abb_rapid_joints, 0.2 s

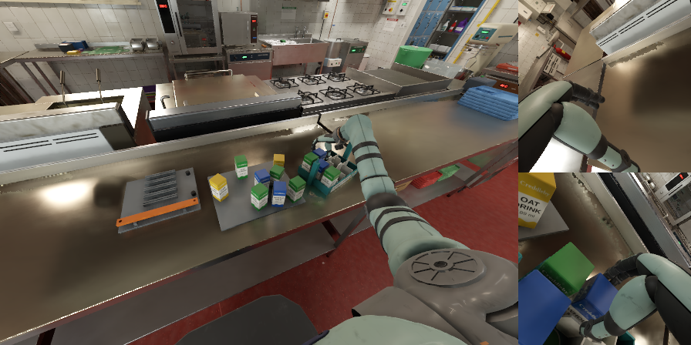R joints 36 44 18 66 76 -95 -4, 556 -513 98, 0 -2 -100, 97 24 0, 57, tips 10 5 104, 18 75 106, 3 74 106. L joints 130 113 -113 110 -133 95 -148, 420 503 335, 0 0 -100, -77 -64 0, 81, tips 13 10 103, 18 -89 104, 3 -90 105. Torso joints 296. Base. Head -22 41. Camera 109 -31 568, 65 -28 -71, -37 -93 3
T_ROB_R: MoveAbsJ [35.7,43.8,18.2,65.7,76.3,-95.1,-4.4], vmax, fine, tool0;
T_ROB_R: g_MoveTo 56.9;
T_ROB_R: Set_thumb [9.6,5.1,104.4];
T_ROB_R: Set_index [18.0,74.6,105.9];
T_ROB_R: Set_middle [3.1,74.5,105.8];
T_ROB_L: MoveAbsJ [130.0,112.6,-112.6,110.5,-132.6,94.9,-147.7], vmax, fine, tool0;
T_ROB_L: g_MoveTo 80.6;
T_ROB_L: Set_thumb [12.7,10.3,103.3];
T_ROB_L: Set_index [17.8,-89.0,104.3];
T_ROB_L: Set_middle [3.4,-89.5,105.2];
Set_torso [296.3];
Set_base [0.0,0.0,0.0];
Set_head [-22.0,41.0];

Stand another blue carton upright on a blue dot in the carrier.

T_ROB_R: MoveAbsJ [36.5,44.3,18.6,67.1,77.3,-97.9,-2.0], vmax, fine, tool0;
T_ROB_R: g_MoveTo 53.5;
T_ROB_R: Set_thumb [12.6,7.6,104.4];
T_ROB_R: Set_index [18.0,73.1,104.9];
T_ROB_R: Set_middle [3.1,72.5,104.8];
T_ROB_L: MoveAbsJ [130.1,112.7,-112.5,110.5,-132.6,95.1,-147.9], vmax, fine, tool0;
Set_base [0.0,0.1,0.0];
Set_head [-21.8,41.0];
